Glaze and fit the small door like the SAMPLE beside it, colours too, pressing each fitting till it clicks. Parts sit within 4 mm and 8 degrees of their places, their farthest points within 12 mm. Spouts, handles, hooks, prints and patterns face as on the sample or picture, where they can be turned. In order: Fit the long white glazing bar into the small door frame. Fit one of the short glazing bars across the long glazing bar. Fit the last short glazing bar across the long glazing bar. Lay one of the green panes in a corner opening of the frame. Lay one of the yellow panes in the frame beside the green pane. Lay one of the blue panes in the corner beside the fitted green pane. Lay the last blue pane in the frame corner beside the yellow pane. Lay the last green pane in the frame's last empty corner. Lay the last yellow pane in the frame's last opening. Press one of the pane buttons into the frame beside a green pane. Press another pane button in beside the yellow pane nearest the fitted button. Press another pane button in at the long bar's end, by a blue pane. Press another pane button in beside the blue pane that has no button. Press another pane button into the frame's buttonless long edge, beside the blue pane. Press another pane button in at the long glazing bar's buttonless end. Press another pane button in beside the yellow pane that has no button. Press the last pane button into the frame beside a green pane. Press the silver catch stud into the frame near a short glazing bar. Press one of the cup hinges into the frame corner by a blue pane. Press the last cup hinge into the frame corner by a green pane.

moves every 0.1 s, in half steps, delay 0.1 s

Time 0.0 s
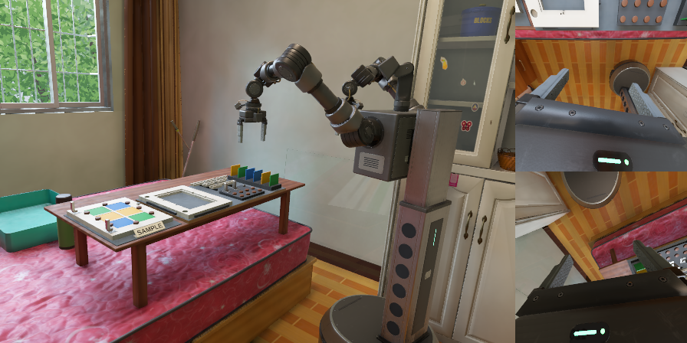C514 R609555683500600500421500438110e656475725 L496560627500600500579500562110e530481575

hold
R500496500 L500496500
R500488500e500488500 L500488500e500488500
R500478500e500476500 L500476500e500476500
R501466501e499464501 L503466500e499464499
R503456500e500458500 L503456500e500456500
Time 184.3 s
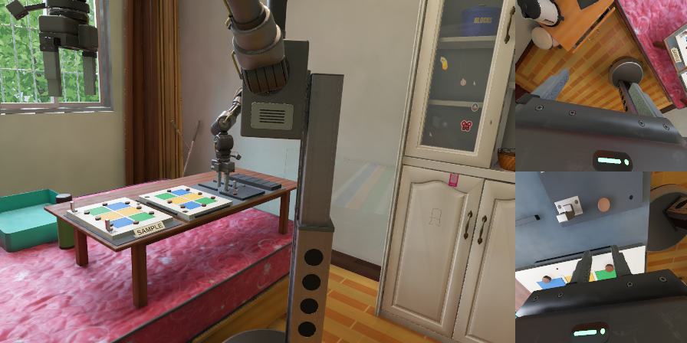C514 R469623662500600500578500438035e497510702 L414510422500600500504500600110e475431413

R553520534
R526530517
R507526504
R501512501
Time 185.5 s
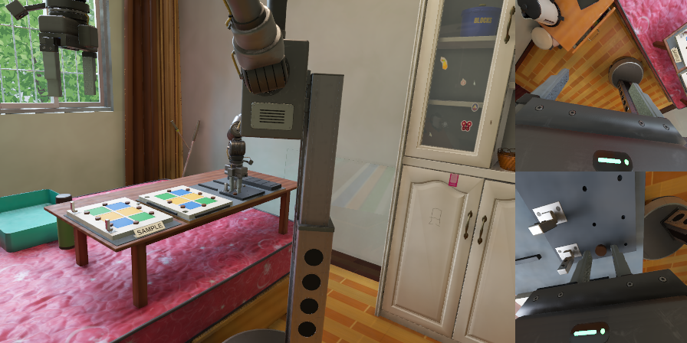C514 R479631668500600500578500438035e500511702 L414510422500600500504500600110e475431413

hold
hold
R501500499500500500465
hold
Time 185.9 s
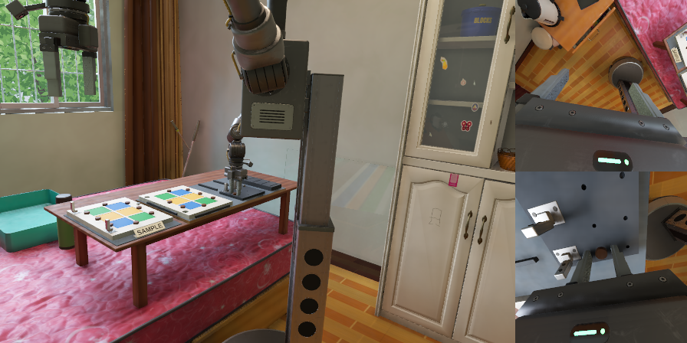C514 R479633668500600500578500438035e499512701 L414510422500600500504500600110e475431413

R500500500
hold
hold
hold
R500480500
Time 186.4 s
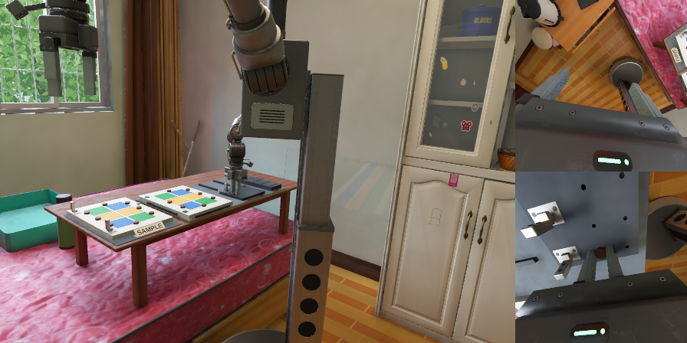C514 R479633668500600500578500438020e499512702 L414510422500600500504500600110e475431413

R500458500
R497430500
R491416497
R474428489
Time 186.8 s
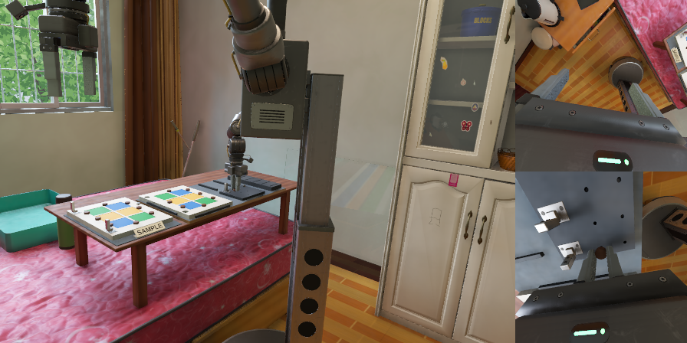C514 R478624668499600500578500438020e503505703 L414510422500600500504500600110e475431413

R450450480
R416476469
R389492459
R375500454
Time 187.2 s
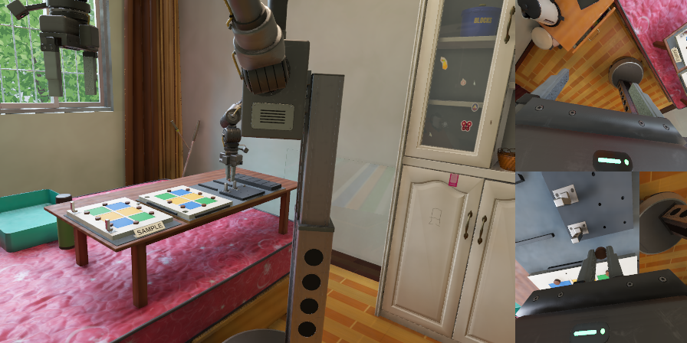C514 R467615664499600500578500438020e495508702 L414510422500600500504500600110e475431413

R373502453501500499500e386540465
R373500453
R376498453
R375500451
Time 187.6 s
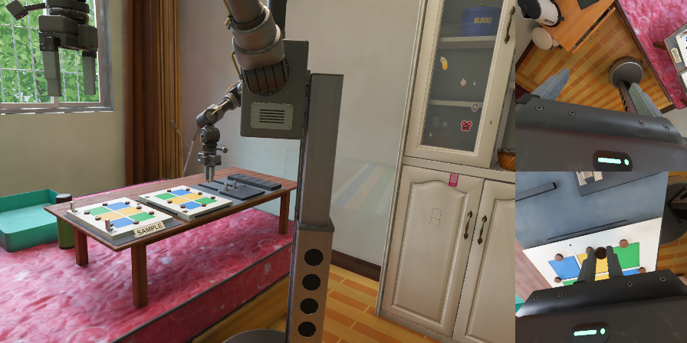C514 R442615655500600500578500438020e473515694 L414510422500600500504500600110e475431413

R376500453
R375500454
R375500454
R376500453e408506422
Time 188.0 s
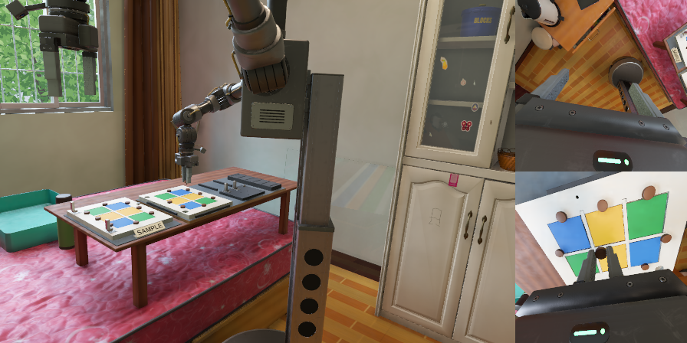C514 R420615647500600500578500438020e458519685 L414510422500600500504500600110e475431413

R385502455e415502421
R407514463
R433532474
R464546488
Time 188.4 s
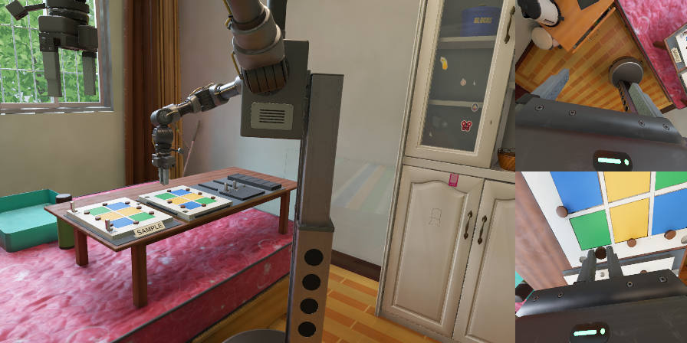C514 R396617637501600500578499438020e439521666 L413510422500600500504500600110e475431413

R486548497
R499532501
R501514501
hold
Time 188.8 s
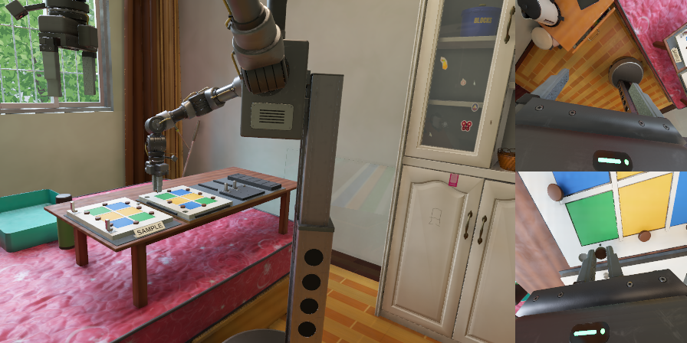C514 R393624636500600500578500438020e438525662 L414510422500600500504500600110e475431413

hold
hold
hold
hold
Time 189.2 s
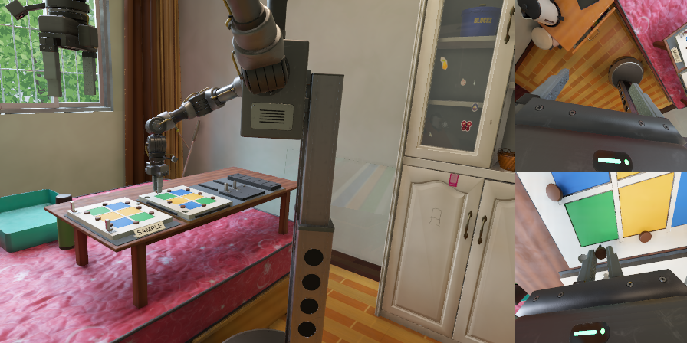C514 R393625636500600500578500438020e438525662 L414510422500600500504500600110e475431413

hold
R499510501
R499518501
R499524501
R497522500
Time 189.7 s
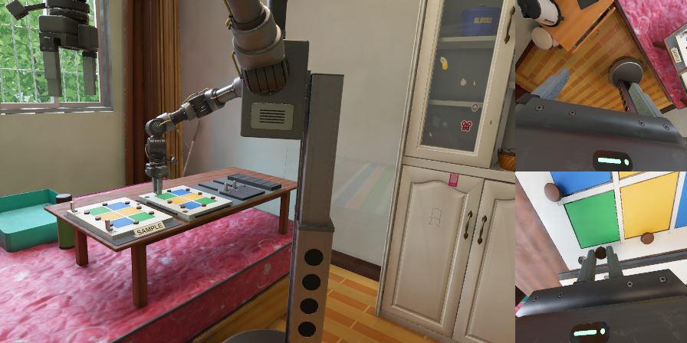C514 R392627636500600500578500438020e438526662 L414510422500600500504500600110e475431413

R500518500
R501514501
R500508500
hold
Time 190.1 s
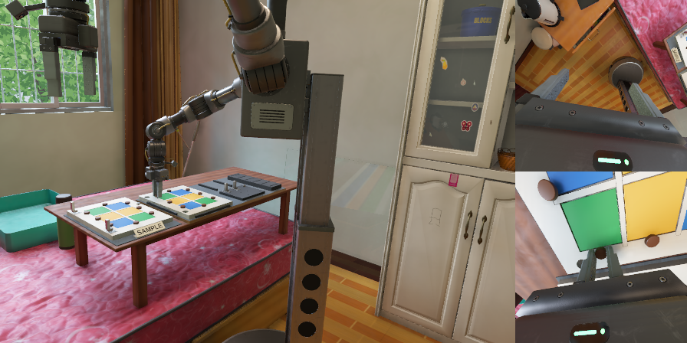C514 R392630636500600500578500438020e438529660 L414510422500600500504500600110e475431413

hold
hold
R500506500
R500512500
R500516500
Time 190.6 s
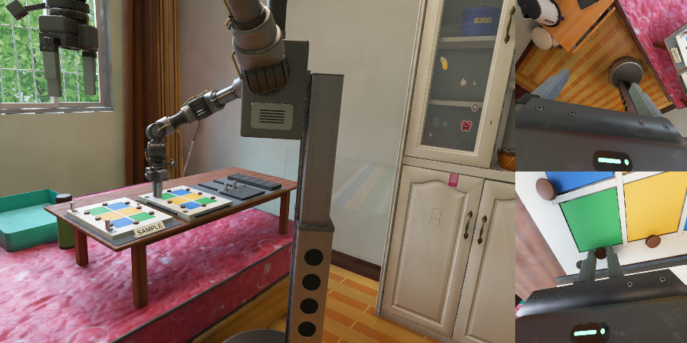C514 R392631636500600500578500438020e438529659 L414510422500600500504500600110e475431413

R500516500
hold
hold
R501516501
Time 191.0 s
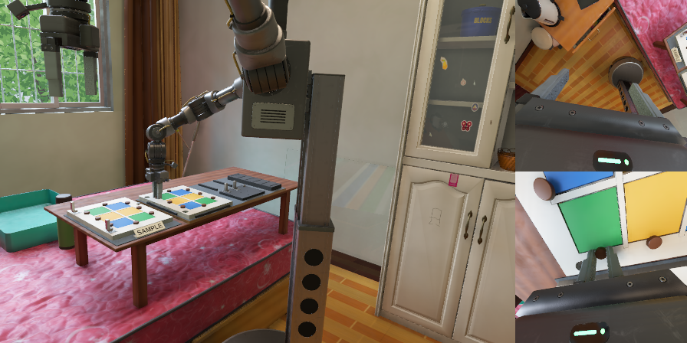C514 R392632636500600500578500438020e438530659 L414510422500600500504500600110e475431413

hold
hold
R501508501500500500512
R501502501
R501500501
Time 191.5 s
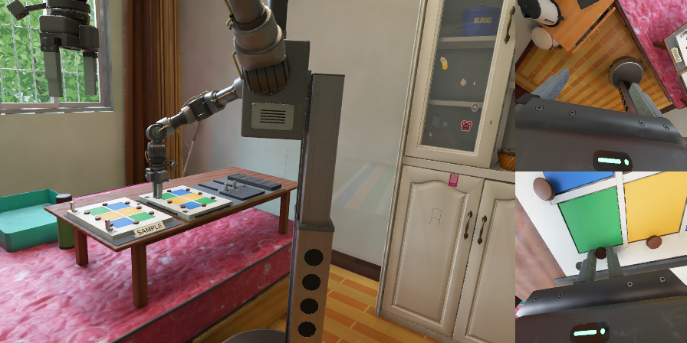C514 R392632636500600500578500438031e438530659 L414510422500600500504500600110e475431413

hold
hold
hold
hold
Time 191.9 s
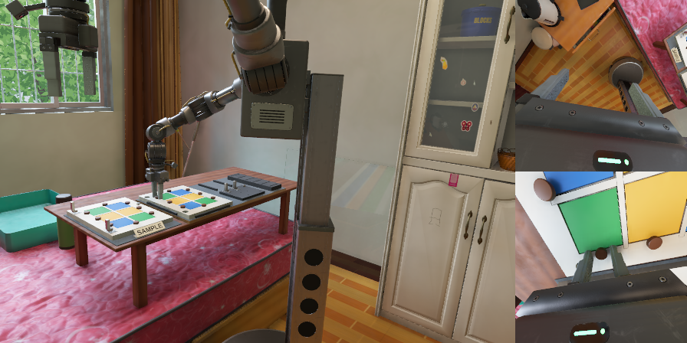C514 R392632637500600500578500438032e438530659 L414510422500600500504500600110e475431413

hold
hold
R500478500
R501456501
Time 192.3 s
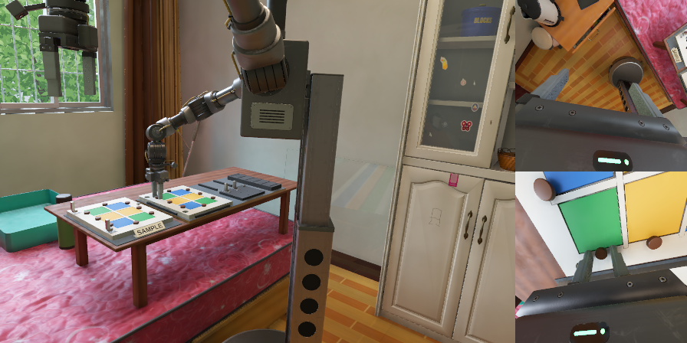C514 R392631636500600500578500438032e438529660 L413510422500600500504500600110e475431413

R506436506
R519434512
R547452532e534464560
R574474553
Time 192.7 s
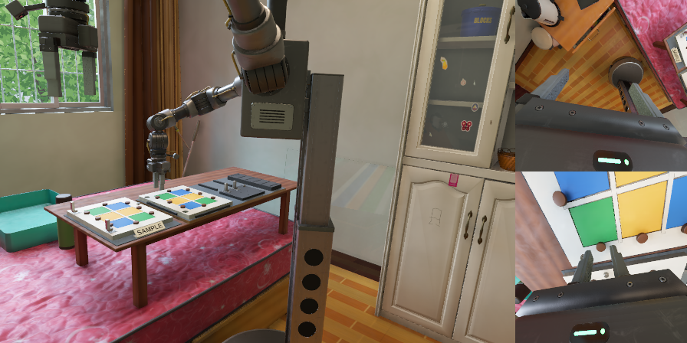C514 R395620638500600500578500438032e440524665 L414510422500600500504500600110e475431413

R600492572
R612498580
R616500584
R617500583
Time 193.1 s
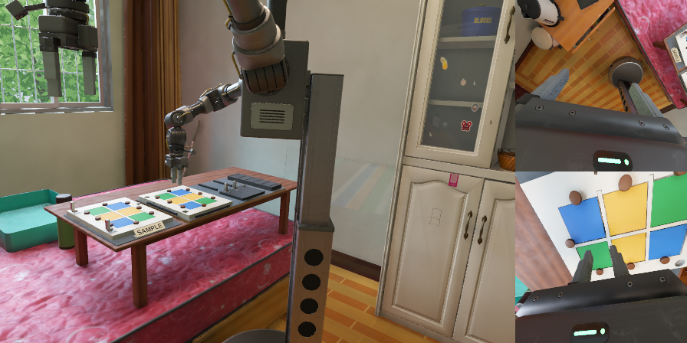C514 R417618654500600500578500438032e459519686 L414510422500600500504500600110e475431413

R617500583
R614500580
R613500582
R615500583
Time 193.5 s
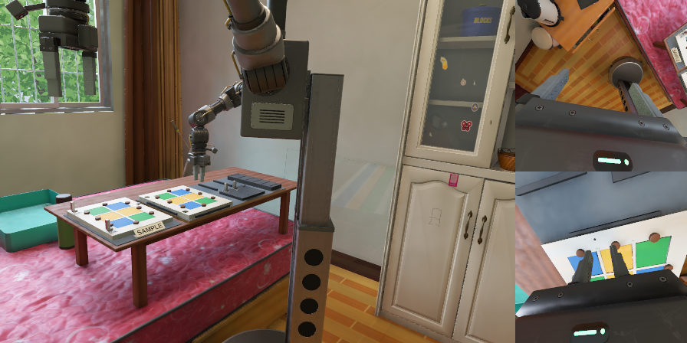C514 R437618668500600500578500438032e476514695 L414510422500600500504500600110e475431413

R617500583
R616500582
R616500582
R615500583
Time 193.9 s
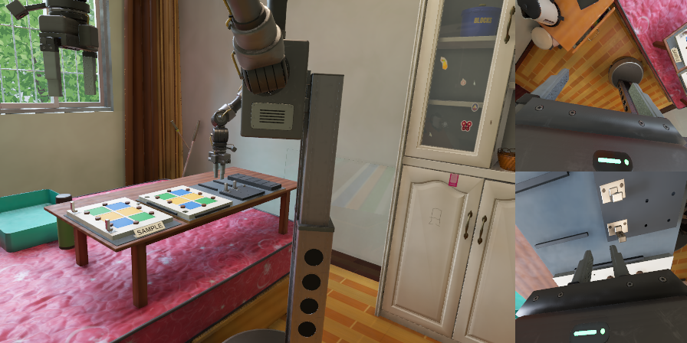C514 R463618687500600500578500438032e502503703 L414510422500600500504500600110e475431413

R615500583
R609502577
R589514564
R566530547
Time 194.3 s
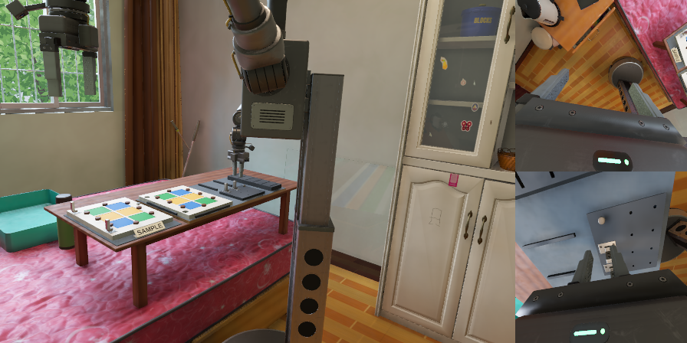C514 R484619702500600500578500438032e514494704 L414510422500600500504500600110e475431413

R536546526
R514552511
R501536501
R501514499
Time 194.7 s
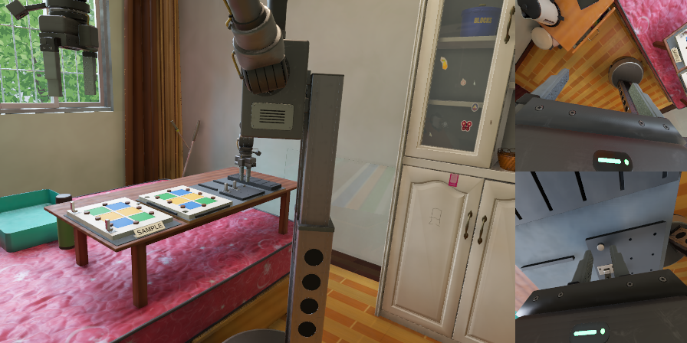C514 R489627705500600500578500438032e511499704 L414510422500600500504500600110e475431413

hold
hold
hold
R497512500
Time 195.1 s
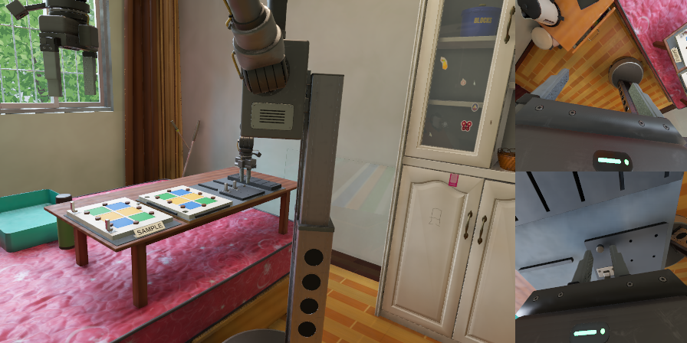C514 R489627705500600500578500438032e511499704 L414510422500600500504500600110e475431413

R497522500
R499528499
R501524501
R501516499
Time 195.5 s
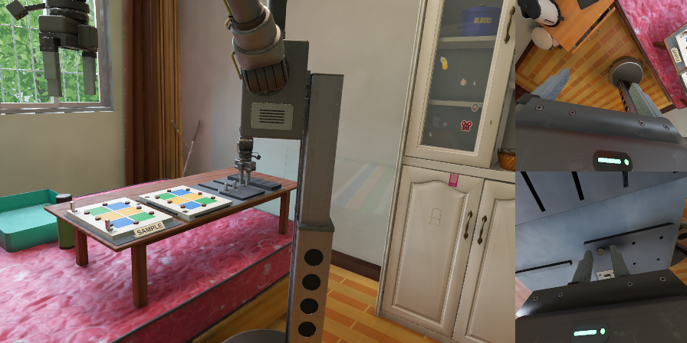C514 R489632705500600500578500438032e509503704 L414510422500600500504500600110e475431413

hold
hold
R500500500500500500468
hold
hold
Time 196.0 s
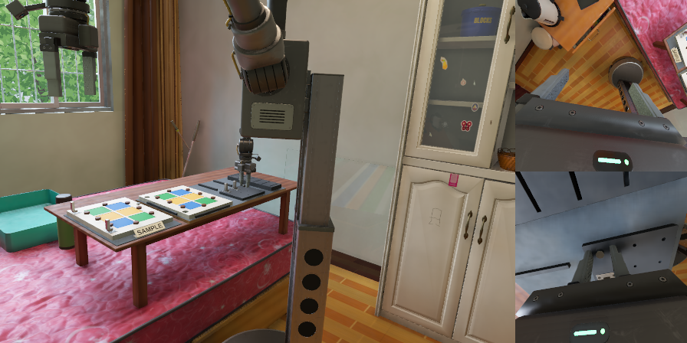C514 R489633705500600500578500438032e508504704 L414510422500600500504500600110e475431413

hold
hold
hold
hold
hold
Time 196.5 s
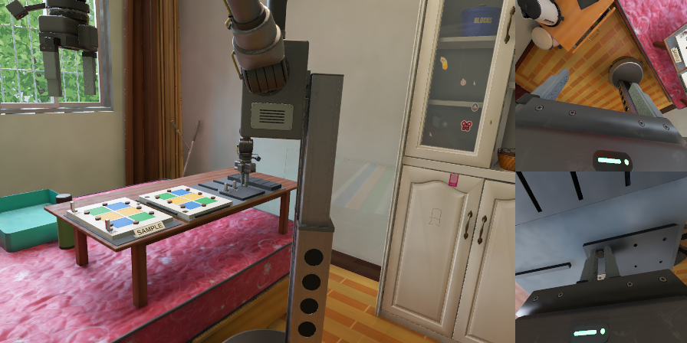C514 R489633705500600500578500438013e508504704 L414510422500600500504500600110e475431413

R501480499
R501458499
R499430499
R493416493
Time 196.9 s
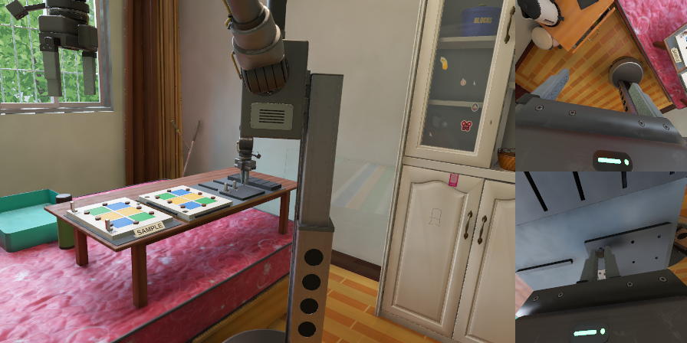C514 R489626705500600500578500438013e512498704 L414510422500600500504500600110e475431413

R474424483
R451450470
R423478453
R400494439
